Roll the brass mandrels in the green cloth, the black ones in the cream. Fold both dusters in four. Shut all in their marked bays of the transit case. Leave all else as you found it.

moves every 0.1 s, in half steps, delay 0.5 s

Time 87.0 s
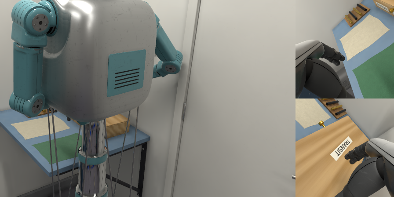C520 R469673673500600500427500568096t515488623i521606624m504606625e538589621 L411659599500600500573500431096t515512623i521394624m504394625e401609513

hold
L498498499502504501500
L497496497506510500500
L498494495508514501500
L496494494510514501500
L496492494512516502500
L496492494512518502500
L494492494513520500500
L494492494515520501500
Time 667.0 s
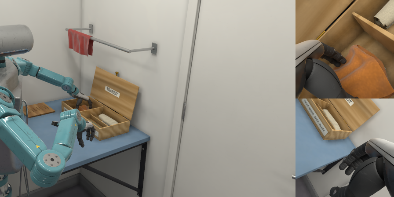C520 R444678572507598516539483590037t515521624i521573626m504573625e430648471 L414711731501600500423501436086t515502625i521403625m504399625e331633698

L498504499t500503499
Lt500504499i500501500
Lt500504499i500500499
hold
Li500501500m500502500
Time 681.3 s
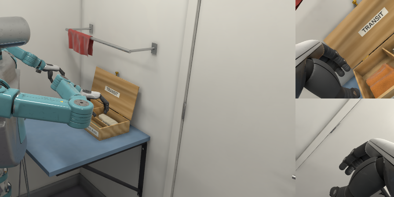C520 R457647591540592505591460511037t515521624i521573626m504573625e446619520 L379656712526595520426533441037t515479624i521427625m504427625e285585676

R500458500e485476499 L499458502e498462506
R499458502e485476499 L499458502e499460504
R499458502e487478500 L500458500e499460504
R500462500e487478500 L501462498e499464504
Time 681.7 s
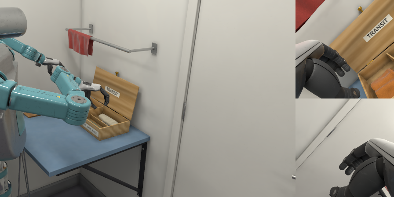C520 R457638591540592505591460511037t515521624i521573626m504573625e443616519 L379646711526595520426533441037t515479624i521427625m504427625e284577676

R503462499e487478500 L500462500e499466504
R502462501e487480500 L500462500e499464504
R500462500e487480502 L500462500e499464504
R500462500e485482501 L502462501e499464504
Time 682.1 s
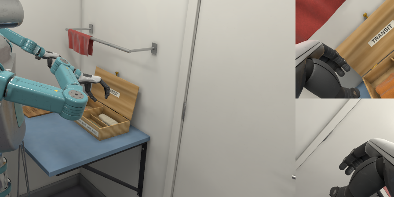C520 R457628591540592505591460511037t515521624i521573626m504573625e440610519 L379637712526595520426533441037t515479624i521427625m504427625e284569677

R500462500e484482503 L502460501499500502500e501462504
R500460500e484484503 L500458500e499460502
R500462500e482490504 L500462500e499462502
R500470500e478494503 L500470500e501468504
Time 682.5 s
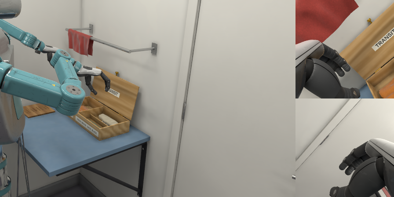C520 R457620591540592505591460511037t515521624i521573626m504573625e437606519 L379629712525595520426532441037t515479624i521427625m504427625e283561678

R500482500e478502503 L500480500e500476506
R500492500e479514505 L500490500e501488503
Re487516506 Le500496500
hold
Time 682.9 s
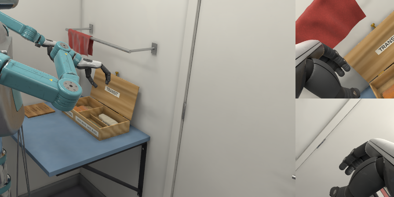C520 R457611591540592505591460511037t515521624i521573626m504573625e434602519 L379620712525595520426532441037t515479624i521427625m504427625e283552679

hold
hold
hold
L503500499 B500500501
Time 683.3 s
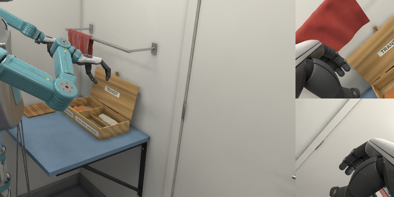C520 R457608591540592505591460511037t515521624i521573626m504573625e430602520 L379616712525595520426532441037t515479624i521427625m504427625e283547680

L507500498 B500500502
L509500499500502500500 B500500503
L510500497 B500500505
L512498496500502500500 B500500506
L515498495500504500500 B501501507
L517500495500504500500 B501501508
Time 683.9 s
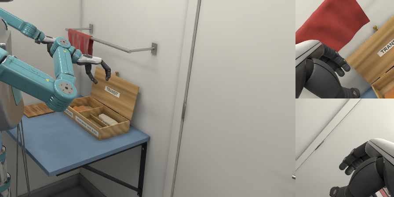C520 R457608591540591505591460511037t515521624i521573626m504573625e429603520 L379616712525595520426532441037t515479624i521427625m504427625e283547680

L518502496500504500500 B500500509
L522500493500504500500 B500500510
L522498491500504500500 B501500512
L524500492500506500500 B501501513
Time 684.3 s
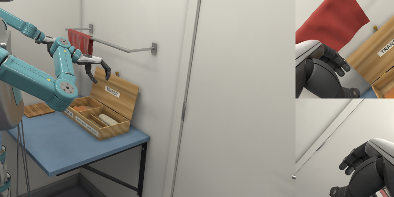C520 R457608593540591505591460512037t515521624i521573626m504573625e430603522 L379616711525595520426532441037t515479624i521427625m504427625e283548680

L529500491500506500500 B501501513
L530500492500506500500 B500501514
L531500490500506500500 B500500516
L532498486501506498500 B501500517
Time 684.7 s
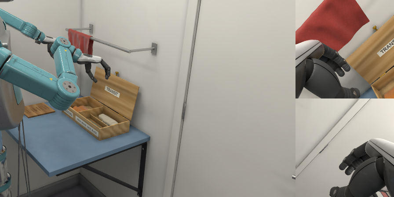C520 R456608596540591507590460515037t515521624i521573626m504573625e431603524 L379616712525595520426532441037t515479624i521427625m504427625e283549681

L536498487501508498500 B501501517
L538500488500508500500 B501501518
L538502488500508500500 B501501519
L539500486500508500500 B501501520
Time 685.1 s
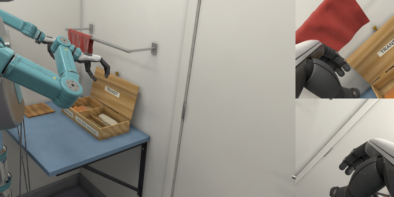C520 R455608602540591508590460519037t515521624i521573626m504573625e433603529 L379616712524595520426531441037t515479624i521427625m504427625e281551682

L541500485500508500500 B501501520
L543500486500508500500 B501501521
L543500486500508500500 B501501521
L543500486500510500500 B501501522
